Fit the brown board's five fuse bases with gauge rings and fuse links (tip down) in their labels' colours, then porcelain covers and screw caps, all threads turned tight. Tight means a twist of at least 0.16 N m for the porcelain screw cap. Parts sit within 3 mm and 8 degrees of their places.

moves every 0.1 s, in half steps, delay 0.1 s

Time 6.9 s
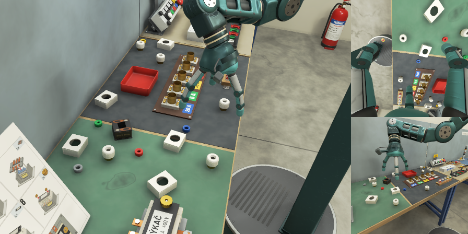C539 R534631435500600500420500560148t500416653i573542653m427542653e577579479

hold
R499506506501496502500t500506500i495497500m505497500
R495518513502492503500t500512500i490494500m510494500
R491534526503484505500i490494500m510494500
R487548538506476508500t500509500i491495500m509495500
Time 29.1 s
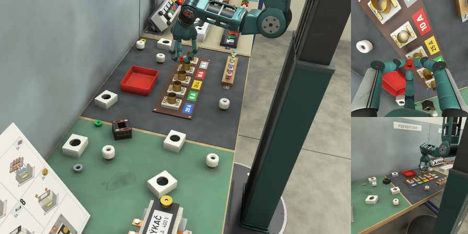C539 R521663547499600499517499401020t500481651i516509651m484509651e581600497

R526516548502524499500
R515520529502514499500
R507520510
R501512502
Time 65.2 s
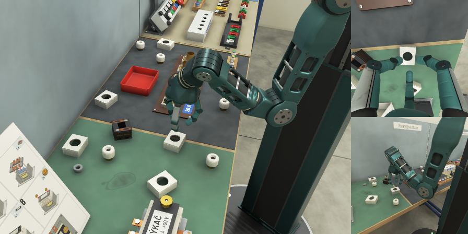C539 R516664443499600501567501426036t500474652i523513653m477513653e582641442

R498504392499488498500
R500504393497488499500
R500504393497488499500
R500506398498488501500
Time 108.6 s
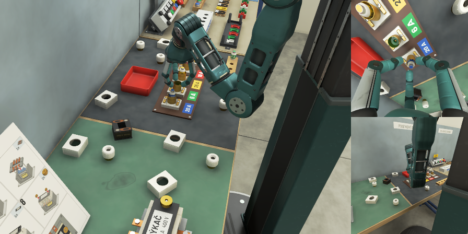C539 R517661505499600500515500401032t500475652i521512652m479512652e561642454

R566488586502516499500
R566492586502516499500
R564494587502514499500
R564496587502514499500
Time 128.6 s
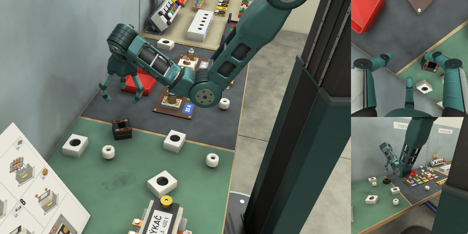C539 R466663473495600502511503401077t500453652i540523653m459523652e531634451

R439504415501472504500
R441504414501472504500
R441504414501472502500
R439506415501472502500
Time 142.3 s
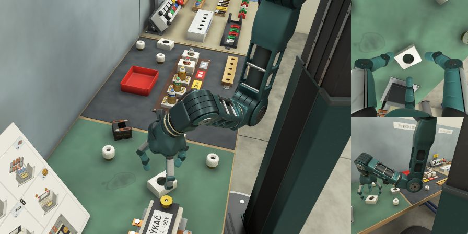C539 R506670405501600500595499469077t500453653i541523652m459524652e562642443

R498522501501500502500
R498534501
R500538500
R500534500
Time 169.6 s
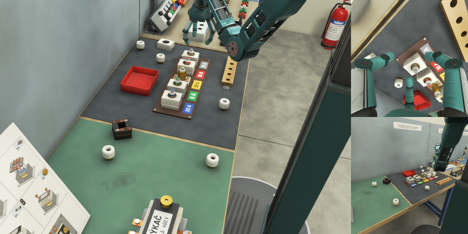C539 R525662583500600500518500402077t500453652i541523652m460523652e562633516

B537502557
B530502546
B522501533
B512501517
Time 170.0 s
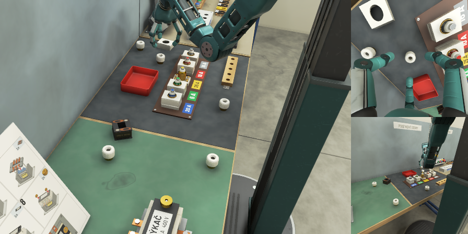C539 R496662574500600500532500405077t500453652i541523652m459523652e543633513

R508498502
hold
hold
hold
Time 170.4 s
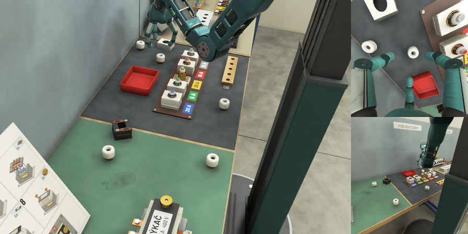C539 R496662574500600500533500406077t500453652i541523652m459523652e542633513

hold
R500492507500502500500 B500500500
R506484520500504500500
R514488549500508500500
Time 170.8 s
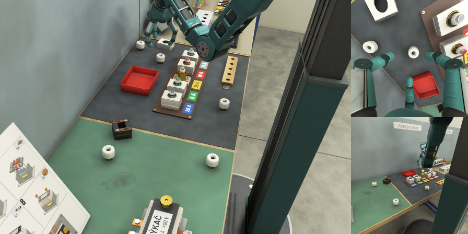C539 R497660575500600500532500405077t500453652i541523652m459523652e542632514

R518498572500512500500
R523508586500514500500
R523516591500516500500
R522522589502516499500
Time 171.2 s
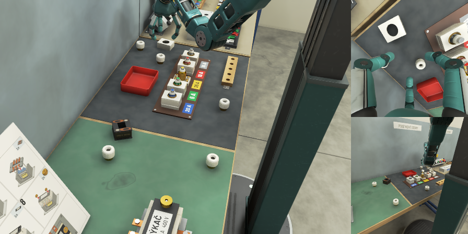C539 R501662593500600499522499402077t500453652i541523652m459523652e540626525

R522524582502514499500
R518528565502512499500
R512532545503508501500
R506528523503504501500
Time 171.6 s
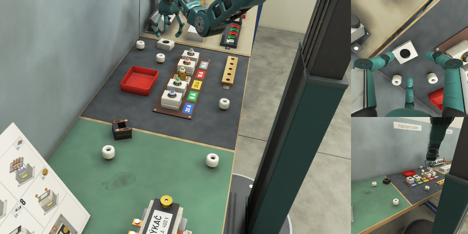C539 R505668608500600499513499401077t500453652i541523652m459523652e540620534

R502518506
R500510500
hold
hold
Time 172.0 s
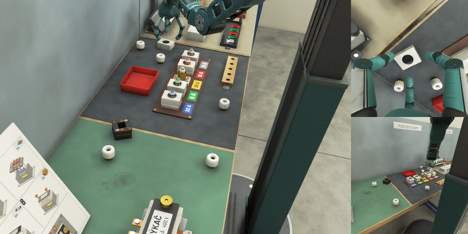C539 R505671608500600500512500401077t500453652i541523652m459523652e540620534

hold
R498514501
R498528501
R498536501
R500536500
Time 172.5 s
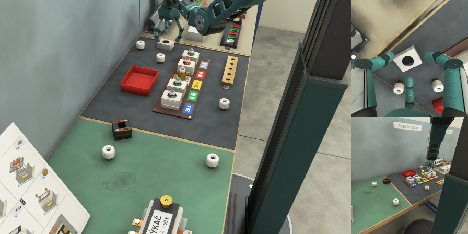C539 R505675609500600500512500401077t500453652i541523652m459523652e540620534

R500528500
R500516500
R500506500
hold
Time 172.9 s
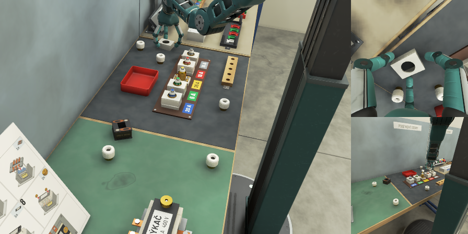C539 R505680609500600500512500401077t500453652i541523652m459523652e540619534

hold
hold
Rt500505500i495497500m505497500
Rt500511500i490495500m509495500
Rt500512500i490494500m510494500
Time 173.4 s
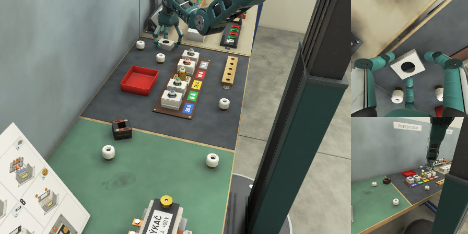C539 R505680609500600500512500401069t500458652i537521652m463521652e540620534

Rt500504500i497498500m503498500
Rt500504499i495497499m505497499
Rt500507498i491495497m510494497
Rt500511497i486492496m514492496
Ri489493496
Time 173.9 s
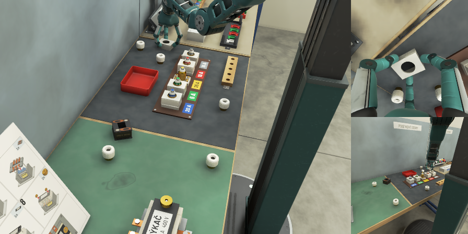C539 R505680609500600500512500401054t500464652i530517651m468518652e540620534

R501492497t500511497i489493497m514492496
R501478494
R506466474498498501500
R514460442498496501500
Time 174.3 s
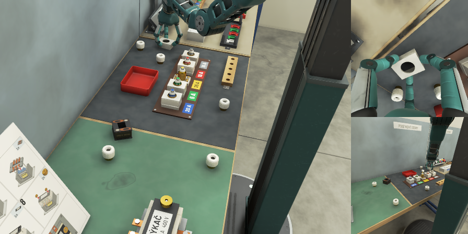C539 R505677608500600500512500401053t500465652i529517652m469518652e541622532

R520458416500494500500
R521460403500494500500
R523464399500494500500
R523466399497494499500
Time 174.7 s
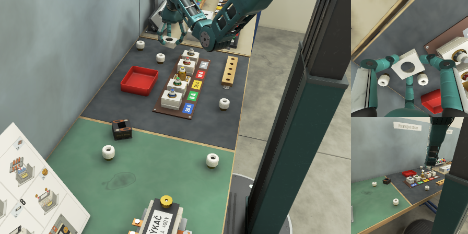C539 R510668589499600501516501401053t500465652i529517652m469518652e547633517

R523468399497494499500
R523470399497494499500
R523472396499494498500
R523474396499494498500
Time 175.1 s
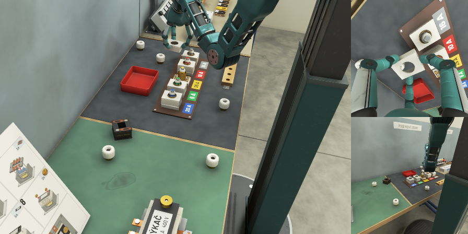C539 R515661567499600501521501402053t500465652i529517652m469518652e554639503

R523478396497494499500m513491496
R523482396497494499500m513491496
R521490408497494499500m513491496
R517504425i489493496m513491496
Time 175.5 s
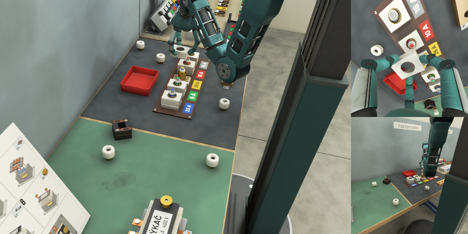C539 R520656545499600501525501403053t500465652i529517652m469518652e561642491

R509516450497498499500i490493496m513491496
R504522478i490493496m512491496
R501518494500498500500i490493497m512491496
Ri490493497m512490496
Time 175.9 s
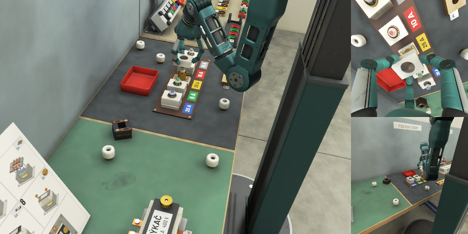C539 R522660536499600500527500404053t500465652i529517651m469518652e567642485

Ri490493497m512490496
Ri490493496m512490496
Ri490493496m512490496
Ri490493496m512490496
Ri490493497m512490496
Ri490493497m512490496
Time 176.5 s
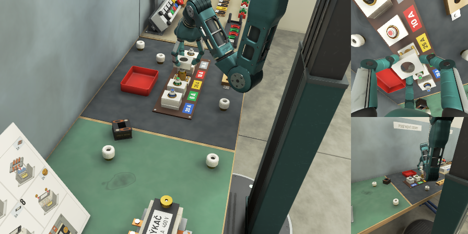C539 R522660536499600500528500404053t500465652i529517652m469518652e567642485

R500500500i490493497m512490496
Ri490493496m512490496
Ri490493496m512490496
Ri490493496m512490496
R500508500i490493496m512489495
R500522500499500498500i490493496m512489495
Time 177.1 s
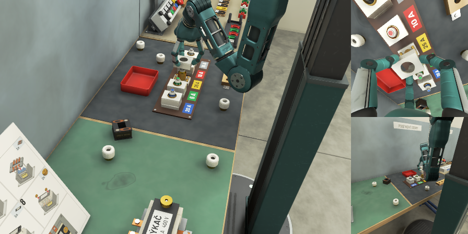C539 R522660536499600500527500404053t500465652i529517652m469518652e567642485

R500536500i490493497m512489496
R500548500i490493497m512489496
R502548499i490493497m511489496
R502540499i490492496m512489495
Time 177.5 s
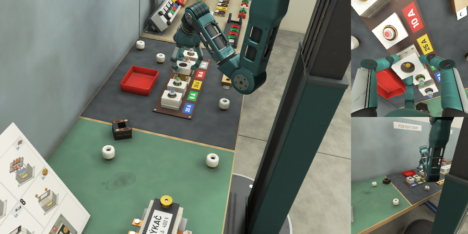C539 R522669536500600499528499404053t500465652i529517652m469518652e571642481

R500530500i490492496m512489495
R498518501i490492496m511489495
R500510500i490492497m511489496
Ri491492497m511489496
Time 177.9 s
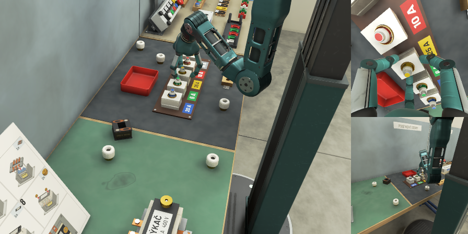C539 R522675536500600499528499404053t500465652i529517652m469518652e573642480

Ri491492497m511489496
Ri491492497m511489496
Ri491492497m511489496
Rt500506498i495496498m506494498
R500500500500498500500t500499500i499500500m501500500
Ri501500500m499500500
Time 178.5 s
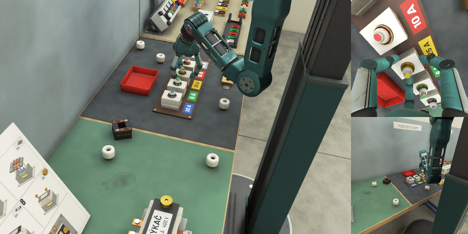C539 R522675536500600499528499404053t500464652i529517652m469518652e573642480

Rt500499500i501501500m499501500
R500500500500502500500t500498500i502501500m498501500
R500498500t500497500i503502500m498501500
R498490501t500493500i507504500m494503500
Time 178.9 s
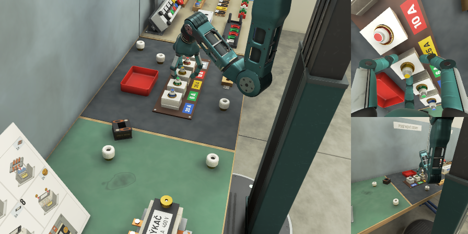C539 R522675536500600499528499404058t500462652i531518652m467519652e573642480

R500480500t500495500i507504500m495503500
R494472509
R483466524
R467466547501500502500
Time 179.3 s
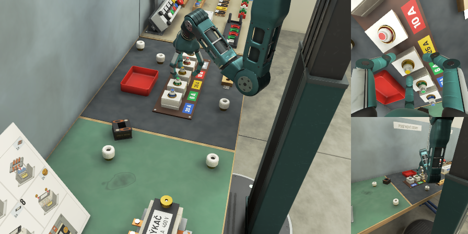C539 R521670538500600500528500404070t500456652i537522652m462522652e569642483

R452476567
R444486577501500502500
R442490581
R442492581501500502500
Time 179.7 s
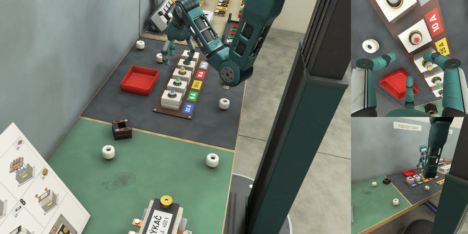C539 R510666552499600500527500404071t500456652i538522652m462522652e555640497

R443492583502500503500
R442494581
R442494581502500503500
R442494581
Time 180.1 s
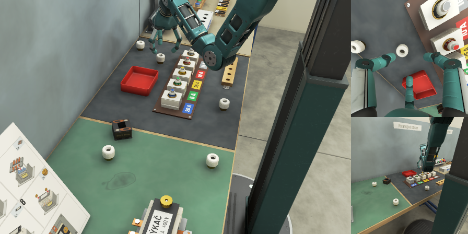C539 R497664570498600500527501404071t500456652i538522652m462522652e543634511

R442496581502500503500
R443498580503500505500
R445502579
R453508569502500503500
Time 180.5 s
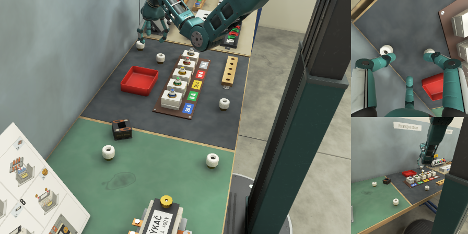C539 R485663588496600501527502404071t500456652i538522652m462522652e533623525

R461516553
R475520534502500503500
R489520515
R497516502
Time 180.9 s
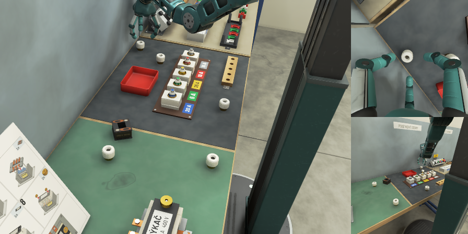C539 R478667599495600501527503404071t500456652i538522652m462522652e528616531

hold
hold
hold
R496508501
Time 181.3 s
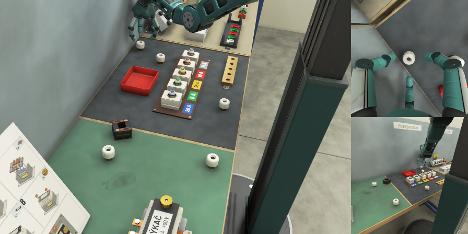C539 R477668599494600502527504404071t500456652i538522652m462522652e529616530

R491518501498500501500
R493528500
R497534499
R500532500
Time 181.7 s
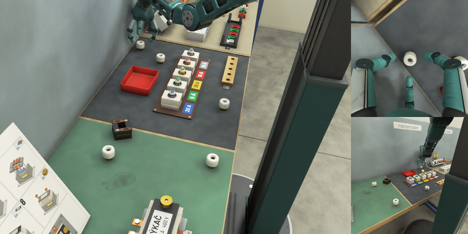C539 R476673599494600501527503404071t500456652i538522652m462522652e528615531

R500524500
R500516500
R500510500
R500504500
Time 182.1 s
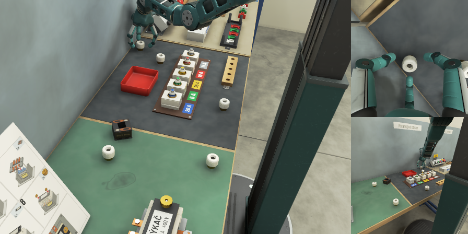C539 R476678599494600501527503404071t500456652i538522652m462522652e528614531

hold
hold
Rt500505500i496498500m505497500
Rt500511500i491495500m509495500
Rt500511500i490494500m510494500
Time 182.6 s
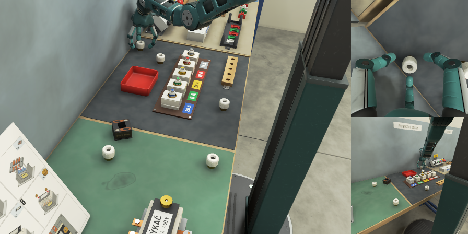C539 R476678599494600501527503404067t500459652i536521652m464521652e528615531

Rt500511500i490494500m510494500
Rt500511500i490494500m510494500
Rt500511500i491495500m510494500
Rt500501500i499499500m501499500
